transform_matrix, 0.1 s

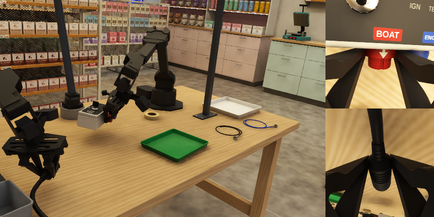R 469 -294 51, -7 34 -94, -76 -62 -17, 28. L 263 15 75, -36 -16 -92, -60 79 10, 36. Camera 1154 -553 477, -69 65 -32, 66 75 8
right matrix: 0.642 -0.763 -0.070 0.469 -0.704 -0.623 0.341 -0.294 -0.303 -0.170 -0.938 0.051; gripper: 0.028
left matrix: -0.717 -0.599 -0.357 0.263 -0.586 0.795 -0.156 0.015 0.377 0.098 -0.921 0.075; gripper: 0.036

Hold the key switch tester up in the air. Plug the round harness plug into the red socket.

right matrix: 0.657 -0.753 -0.013 0.468 -0.708 -0.624 0.332 -0.291 -0.259 -0.209 -0.943 0.068; gripper: 0.024
left matrix: -0.746 -0.536 -0.395 0.259 -0.488 0.844 -0.224 0.013 0.453 0.026 -0.891 0.085; gripper: 0.032
